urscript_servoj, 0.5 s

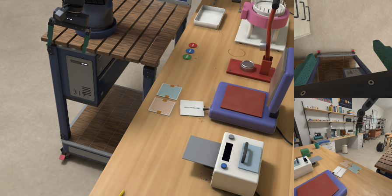R joints -13 3 8 132 -20 37 22, 617 51 247, 21 -14 -97, 23 -96 18, 110. Camera 1588 664 944, -74 -24 -63, -34 94 4
servoj([-0.2299, 0.0600, 0.1319, 2.3036, -0.3520, 0.6536, 0.3766])
rq_move(0)

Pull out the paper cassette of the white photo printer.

servoj([-0.4737, 0.1598, 0.1984, 2.3129, -0.9952, 0.6106, 0.9126])
